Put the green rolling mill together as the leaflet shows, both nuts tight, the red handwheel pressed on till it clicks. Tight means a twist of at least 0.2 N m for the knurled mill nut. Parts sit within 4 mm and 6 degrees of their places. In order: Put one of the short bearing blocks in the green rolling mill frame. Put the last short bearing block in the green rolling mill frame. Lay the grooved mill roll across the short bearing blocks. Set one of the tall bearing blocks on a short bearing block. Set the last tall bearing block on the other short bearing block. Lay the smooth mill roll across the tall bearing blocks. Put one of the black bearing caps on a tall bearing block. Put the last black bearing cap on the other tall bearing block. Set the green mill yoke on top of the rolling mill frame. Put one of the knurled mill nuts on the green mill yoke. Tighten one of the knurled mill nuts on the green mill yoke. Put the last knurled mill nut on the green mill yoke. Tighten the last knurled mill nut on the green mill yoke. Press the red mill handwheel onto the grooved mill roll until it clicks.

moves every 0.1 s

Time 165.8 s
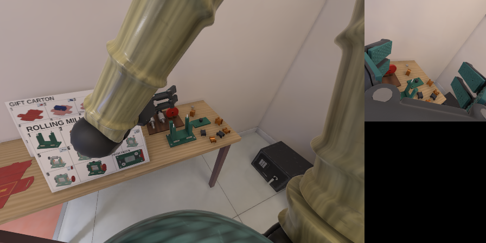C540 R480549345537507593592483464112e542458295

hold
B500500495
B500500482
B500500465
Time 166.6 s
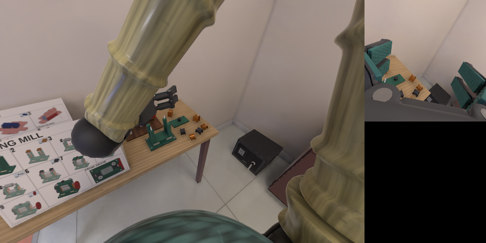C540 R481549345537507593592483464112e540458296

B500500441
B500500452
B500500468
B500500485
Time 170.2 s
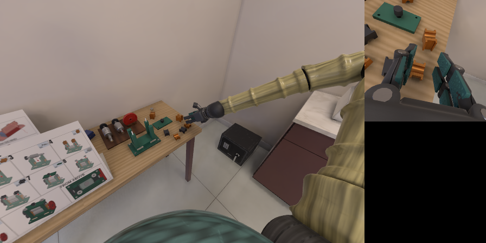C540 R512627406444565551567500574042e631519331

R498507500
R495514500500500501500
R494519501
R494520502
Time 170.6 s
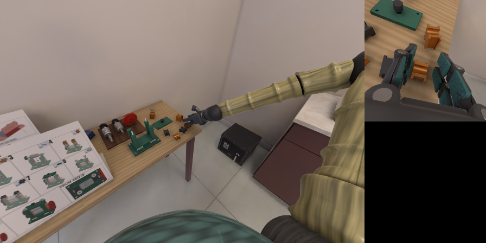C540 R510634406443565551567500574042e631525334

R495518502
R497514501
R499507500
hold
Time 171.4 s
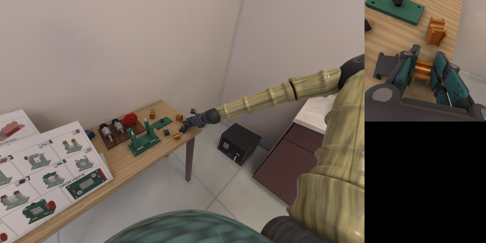C540 R509639407443565551567501574030e631532338

hold
hold
hold
R499489499
R496477498
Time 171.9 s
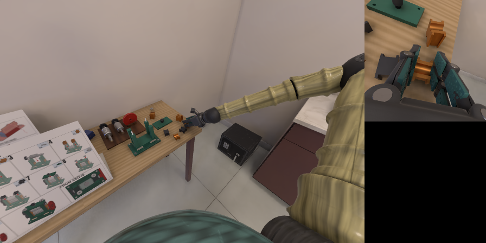C540 R509636407443565551567501574029e631530337

R484468492500501500500e484468495
R472466485500502499500
R464467480500503499500
R461469479500503500500
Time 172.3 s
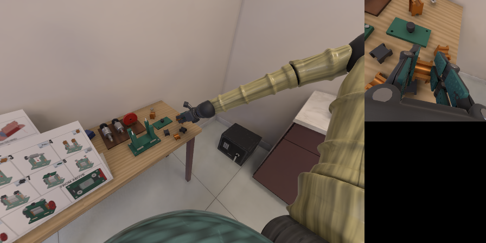C540 R497622400445565552569501572029e623517336

R460470479500502500500
R459471479500502500500
R459471478500502500500
R459471477500502500500
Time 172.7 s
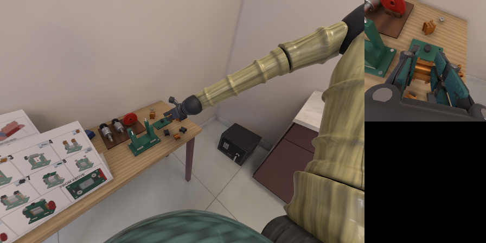C540 R480609391447565554572500569029e608505338

R460472478500502501500e461471497
R459473478500502501500e460471495
R459473477500502500500e459473494
R460475478500502500500e460475493
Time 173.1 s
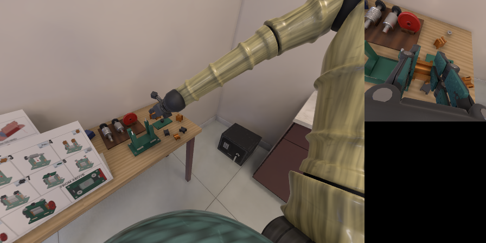C540 R462598382449565556574501567029e591492336

R466482482500502500500e465482495
R474491486e473490499
R486501492
R495507497500500501500
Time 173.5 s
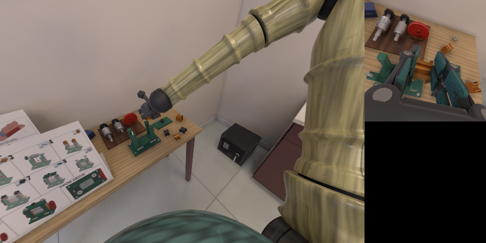C540 R453595377450565557575500566029e579487335

R500506500
R500502500
hold
hold
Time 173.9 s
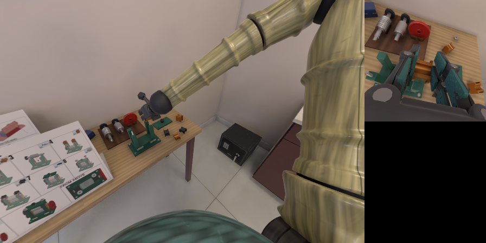C540 R453596377450565557575501566029e579489337

R500508501500501499500
R500516501501501499500
R499518500
R500515500
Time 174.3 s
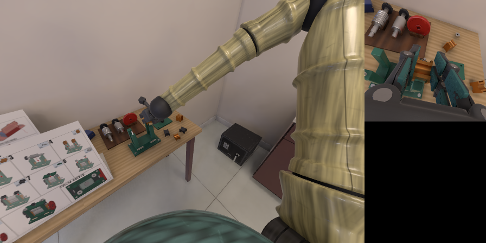C540 R453603377451565558576500565029e577493340

R500509500
R500506499
R500506499
R500508500
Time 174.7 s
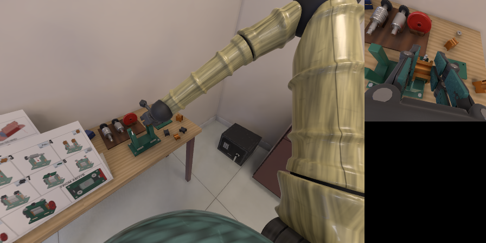C540 R453606377450565558576500565029e577496343

R500513500
R500519500
R500526500
R500531501
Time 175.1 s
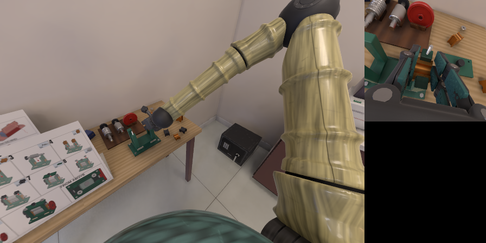C540 R453615377451565558576500565029e576502349

R501531501e493524517
R501527501e494521514
R501521501
R501515501
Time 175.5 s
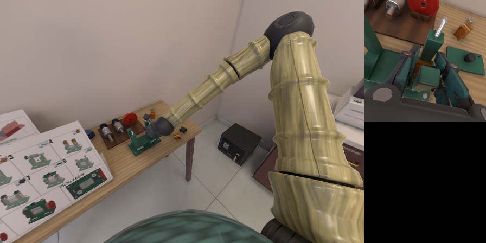C540 R453626377450565558576500565030e574512356

R501507501
hold
hold
R501500501500501499512
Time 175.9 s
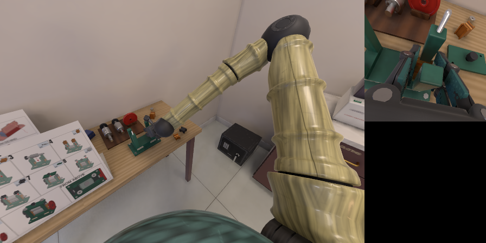C540 R453627377450565558576500565029e573513357

hold
R501500500500500500500
hold
R500493500
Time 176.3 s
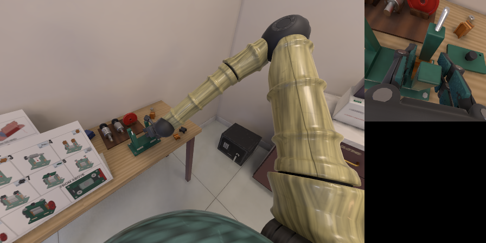C540 R453627377451565558576500565042e573513356

R498482500
R498468499
R500457499
R504451499500500500512e509458467
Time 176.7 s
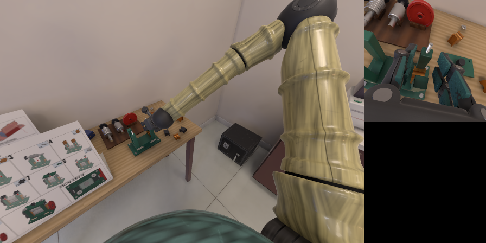C540 R453612377451565558576500565042e576503349

R510452499500502500500e513459464
R523465499500504499500
R540484500500505499500
R551499501499505500500
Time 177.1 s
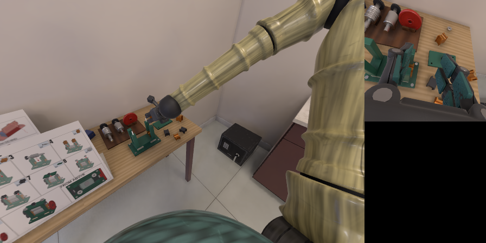C540 R466600377454565560580500561054e586491337

R554507501499506500500
R551514500500506499500
R547521501500506499500
R540532503499507499500
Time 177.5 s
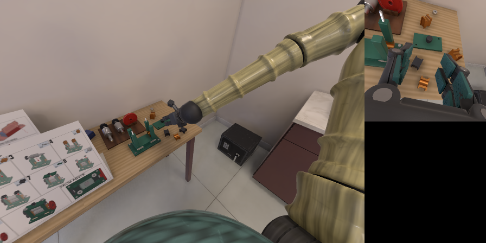C540 R487607378460566564584500553054e606498333

R528542504499507499500e512529518
R514543503499506499500e499530524
R505537503500505499500e492527525
R501528502500503500500e491520520
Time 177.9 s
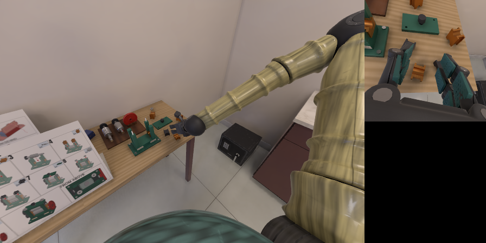C540 R493624379465567566588500547054e608510342

R499519502
R499511501
R499504500
hold
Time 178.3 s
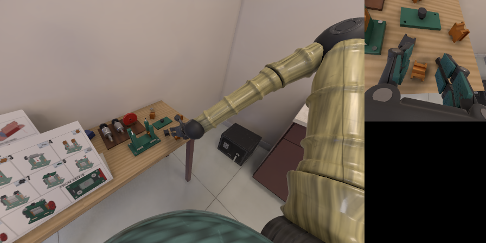C540 R493628379465567566589500546054e606515346

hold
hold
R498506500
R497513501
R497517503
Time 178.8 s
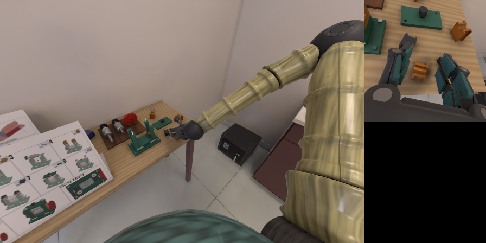C540 R492631380465567566589500546054e605517348

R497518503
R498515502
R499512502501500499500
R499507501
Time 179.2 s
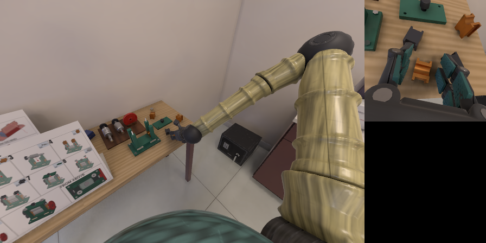C540 R491637381466567566589500546054e603522352

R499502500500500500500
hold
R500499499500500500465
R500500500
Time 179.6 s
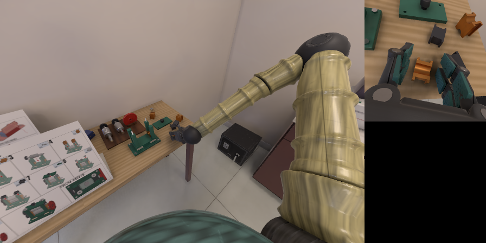C540 R491638381466567566589500546052e603523352

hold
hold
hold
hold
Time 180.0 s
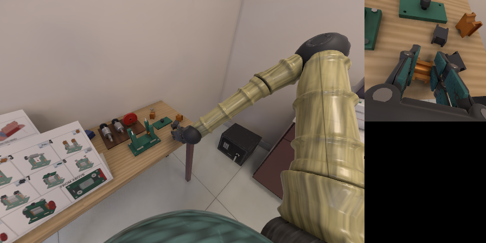C540 R491638381466567566589499546029e603523352

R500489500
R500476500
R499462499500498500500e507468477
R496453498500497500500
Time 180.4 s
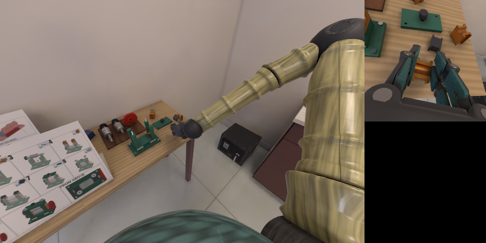C540 R491626381464566566588500548030e605515347

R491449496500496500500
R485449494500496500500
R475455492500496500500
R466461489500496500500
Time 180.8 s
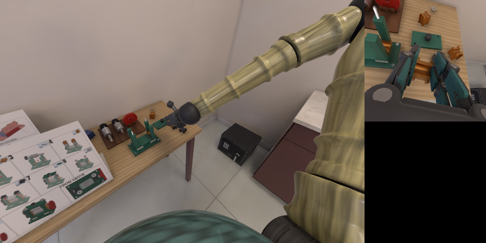C540 R483606378460567563585500553030e603498335

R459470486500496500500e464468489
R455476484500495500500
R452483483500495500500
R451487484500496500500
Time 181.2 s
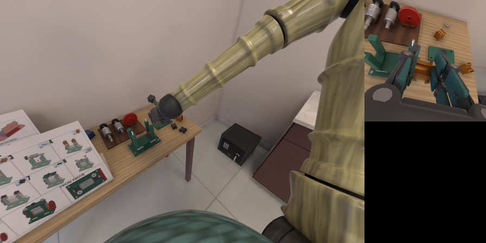C540 R463597371457567561581499558030e586486332

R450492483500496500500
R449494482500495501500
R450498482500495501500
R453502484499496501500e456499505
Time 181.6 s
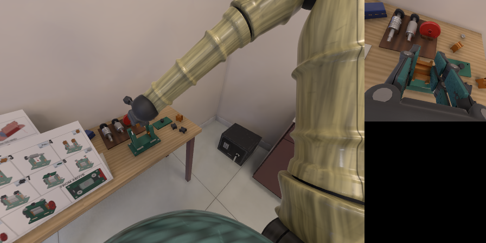C540 R442595364453567558578500563030e566483333

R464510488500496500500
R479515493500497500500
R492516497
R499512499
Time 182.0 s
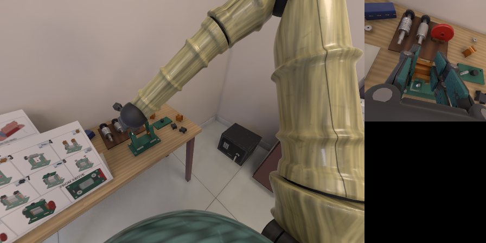C540 R433601361451567556576500566030e554486337

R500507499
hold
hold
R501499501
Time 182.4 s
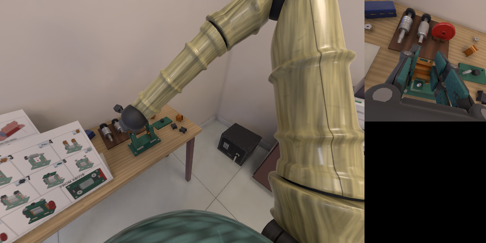C540 R433602361451567556576500566030e554487339

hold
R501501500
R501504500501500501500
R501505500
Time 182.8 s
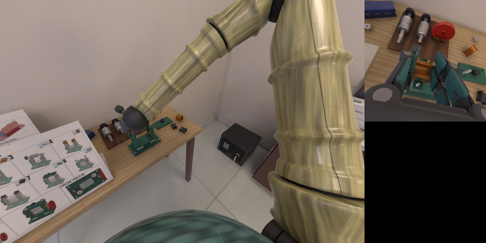C540 R434603361451566556576500566030e554488340

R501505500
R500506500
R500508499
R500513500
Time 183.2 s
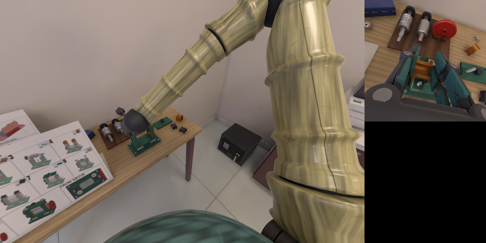C540 R434606361451566556576501565030e554491342

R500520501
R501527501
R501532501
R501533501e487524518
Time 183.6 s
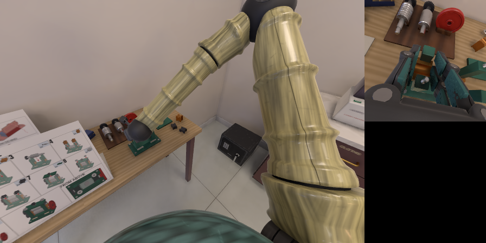C540 R434618361451566556575501566030e550499349

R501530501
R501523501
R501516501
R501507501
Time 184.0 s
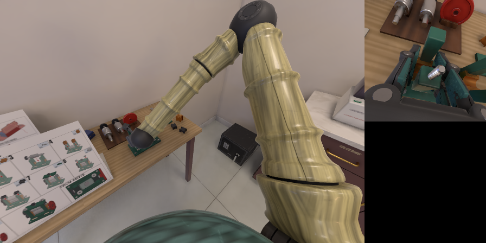C540 R434627361451566556576501566030e547507354

hold
hold
R501501501500500500512
hold
